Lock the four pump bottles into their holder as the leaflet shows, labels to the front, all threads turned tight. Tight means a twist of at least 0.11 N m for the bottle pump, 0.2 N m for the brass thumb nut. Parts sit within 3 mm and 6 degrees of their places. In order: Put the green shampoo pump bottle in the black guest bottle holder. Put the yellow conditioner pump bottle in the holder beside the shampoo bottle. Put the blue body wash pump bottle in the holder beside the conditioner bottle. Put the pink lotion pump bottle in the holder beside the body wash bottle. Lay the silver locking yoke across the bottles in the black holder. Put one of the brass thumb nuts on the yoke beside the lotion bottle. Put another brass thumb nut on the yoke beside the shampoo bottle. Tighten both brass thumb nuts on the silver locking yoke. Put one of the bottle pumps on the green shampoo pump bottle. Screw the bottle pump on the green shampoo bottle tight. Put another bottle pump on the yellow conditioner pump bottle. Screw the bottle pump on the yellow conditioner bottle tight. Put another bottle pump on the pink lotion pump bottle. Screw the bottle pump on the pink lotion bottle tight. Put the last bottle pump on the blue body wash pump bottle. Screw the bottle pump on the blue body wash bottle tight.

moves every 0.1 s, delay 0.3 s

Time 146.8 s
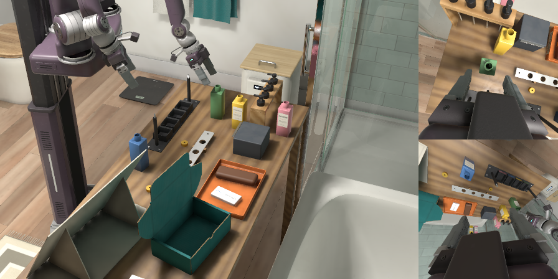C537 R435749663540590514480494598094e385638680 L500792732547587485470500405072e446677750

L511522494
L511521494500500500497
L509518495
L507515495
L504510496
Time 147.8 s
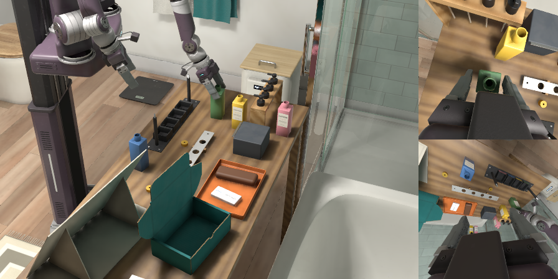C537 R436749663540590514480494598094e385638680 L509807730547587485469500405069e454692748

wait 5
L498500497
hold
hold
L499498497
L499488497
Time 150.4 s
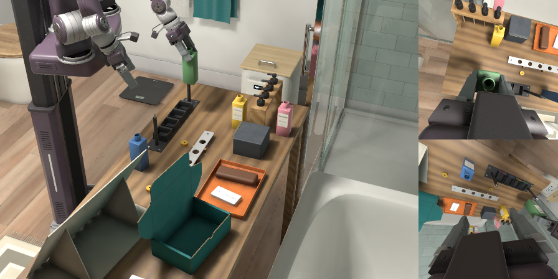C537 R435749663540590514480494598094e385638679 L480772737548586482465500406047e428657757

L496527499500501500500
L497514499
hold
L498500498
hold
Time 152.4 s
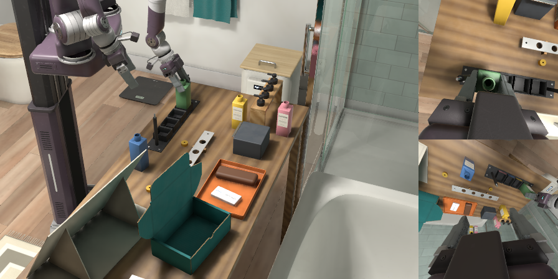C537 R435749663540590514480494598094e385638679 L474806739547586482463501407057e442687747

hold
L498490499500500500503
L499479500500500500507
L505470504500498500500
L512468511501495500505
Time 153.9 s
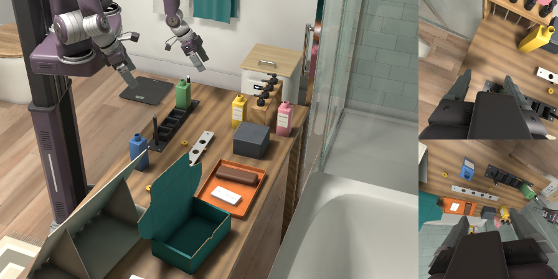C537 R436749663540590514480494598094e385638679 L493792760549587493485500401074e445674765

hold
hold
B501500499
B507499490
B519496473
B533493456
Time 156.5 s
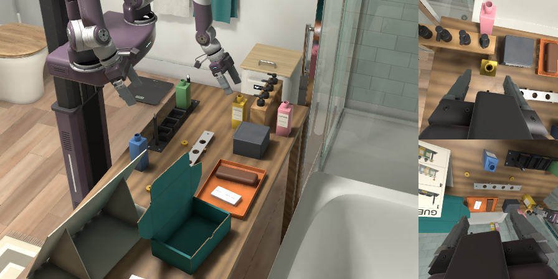C537 R441749637543590503506494600094e396638666 L522792715546587480459500409074e478674733

hold
L498500498500499500500
hold
hold
L502507496500500500497
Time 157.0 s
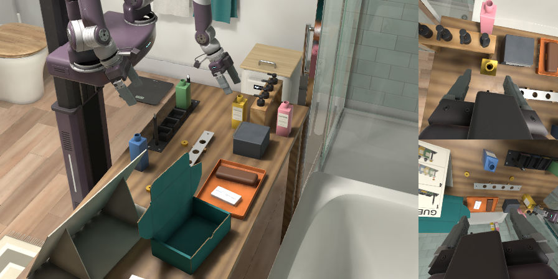C537 R441749637543590503506494600094e396638666 L522792715546587480459500409074e477673733

L506514493500500500496
L509520492
L510521492
L509521493
L508519494499500499500
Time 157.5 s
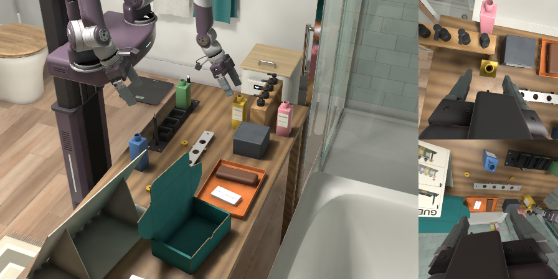C537 R441749637543590503506494600094e396638666 L524795714546587480460500408070e479676732

L507517495
L505514496
L502508497
hold
hold
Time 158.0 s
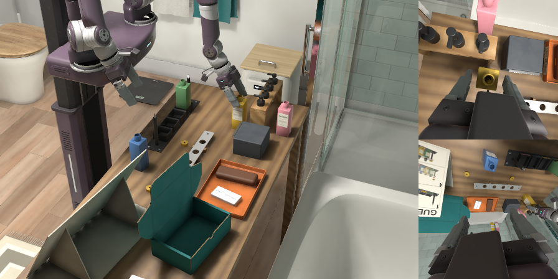C537 R441749637543590503506494600094e396638666 L529805711546587480460500408070e484687730

L498500498500500500464
hold
hold
hold
hold
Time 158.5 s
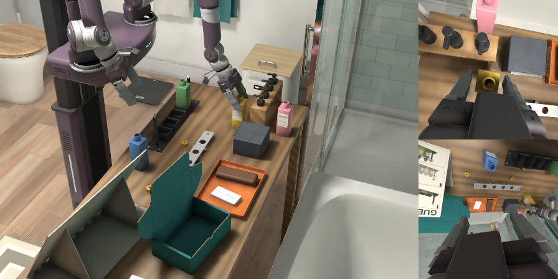C537 R441749637543590503506494600094e396638666 L530807711546586480460500408056e485689729

hold
L497490496500501500500
L495480493500505500500
L485478487500515500500
L472482484500526500500
L458487491500532500500
L448491500500534500500
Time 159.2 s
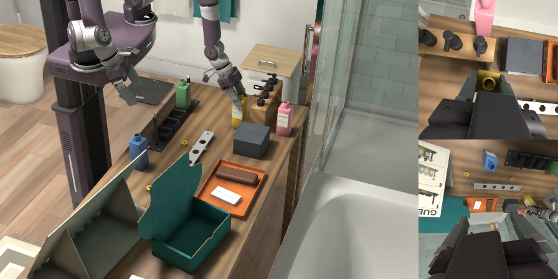C537 R441749637543590503506494600094e396638666 L530803710545587479458500409048e484685730

L443495507500535500500
L443496511500535500500
L443497514500534501500
L442497515500534501500
L443498516500534501500
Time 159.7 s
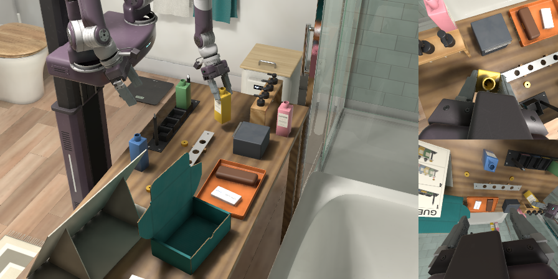C537 R441749637543590503506494600094e396638666 L510797708529587459417501444048e480677735

L443498517500534500500
L446498517500532500500
L449498516500530501500
L459499513500524501500
L470499509500517500500
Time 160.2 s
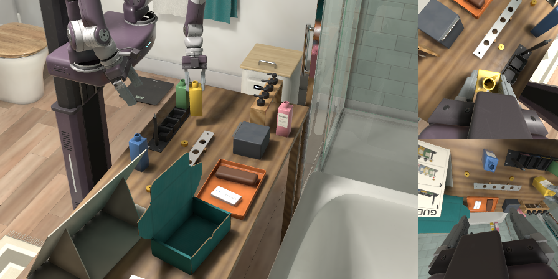C537 R441749637543590503506494600094e396638666 L483795716500587450400501501048e480674744

L482500504500509500500
hold
L496501498
hold
hold
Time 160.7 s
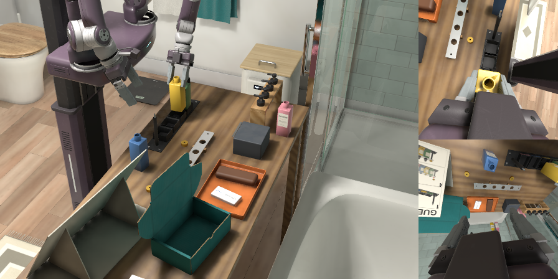C537 R441749637543590503506494600094e396638666 L466793723482587453407501536048e479674747

hold
hold
L496501499
hold
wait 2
L496510497501501500500
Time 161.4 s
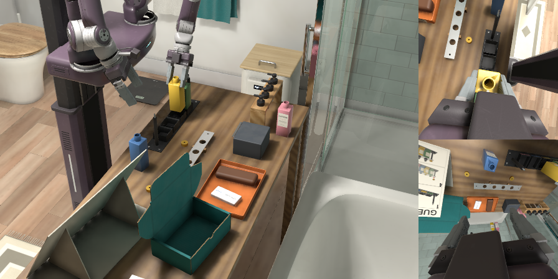C537 R441749637543590503506494600094e396638666 L465794723482586453407500537048e480674747

L495519495502501500500
L495522496
L496520498
L497519499
L498517499
L498510499
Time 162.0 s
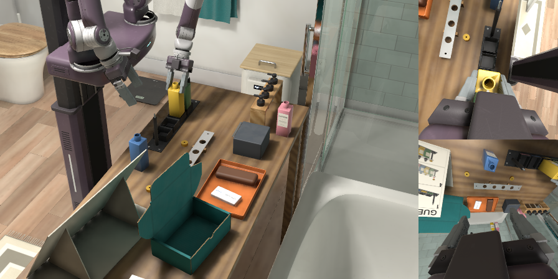C537 R441749637543590503507494600094e396638666 L464801722481587455407499538048e481680744

L497504499
hold
hold
L497502499501500500510
L497501499501500500509
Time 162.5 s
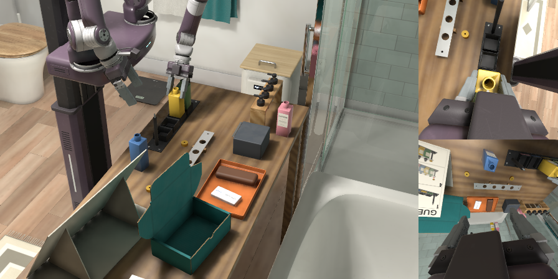C537 R441749637543590503507494600094e396638666 L465806722481587454407499538048e484687744

hold
L497499498
hold
hold
hold
hold
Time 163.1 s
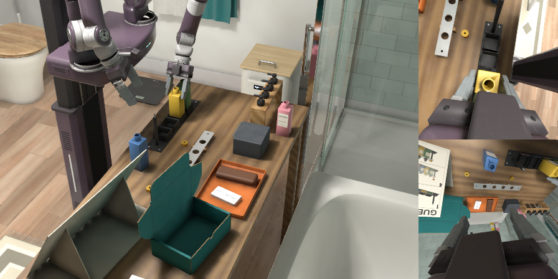C537 R441749637543590503506494600094e396638666 L465806722481587455407499538057e483687743

R498502495500495503500 L497488499
R498502491500488507497 L496476497499501499505
R500502487499481512500 L492469484
R500503484497477514500 L486471470499501500503
R501503480495474516500 L480481456499502500500
R501502479494473516497 L477493448499503501500
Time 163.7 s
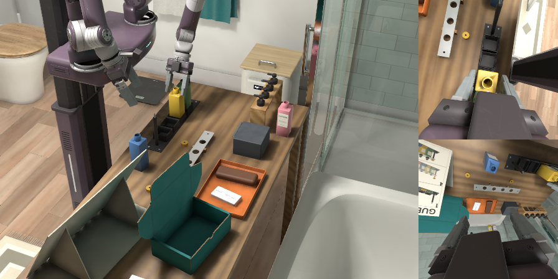C537 R441749636538592506499494600091e398638663 L464801722481587455408500538061e481681744

R502501478492472516500 L475499444499504501500
R501501477491472516500 L475499443499504500505
R501500476489472515500 L475499444499503500500
R502499475487471514495 L475499444499503501503
R502499474486471512500 L475499444499503501500
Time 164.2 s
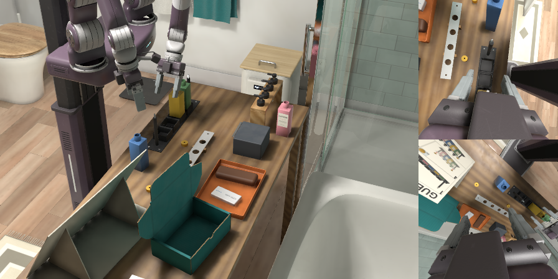C537 R443749626507599508455496589088e407638655 L456793701480587456409500542064e466673724

R503499473485472510500 L475499444499503500500
R503499472484473509500 L476500445499503500500
R502498471484473507495 L478500448499503500504
R500497469484474505500 L482500458
R495495468484476504494 L487500470499502500500
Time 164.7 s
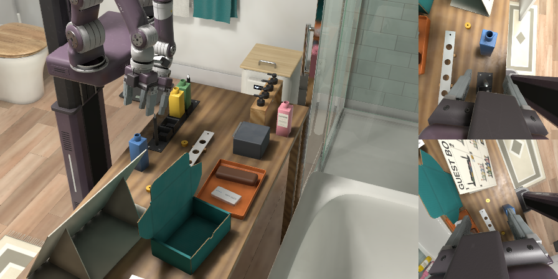C537 R445748614486597482417498556083e415641653 L445792673477587457412500547072e451673707

R479494477486480503500 L492501484
R463494489489484501500
R461495500493491500500
R468498505497496500500
R481500503
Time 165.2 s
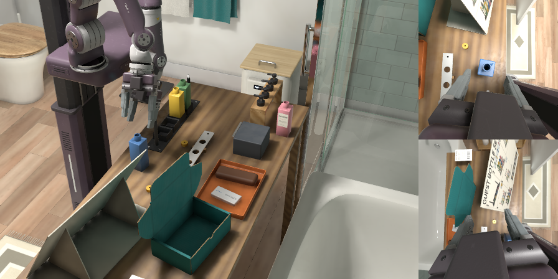C537 R444746599492587451401500516072e414641654 L438792654476587457413500550076e444675699

R492502500500500501497
R497503498500501501497
hold
hold
hold
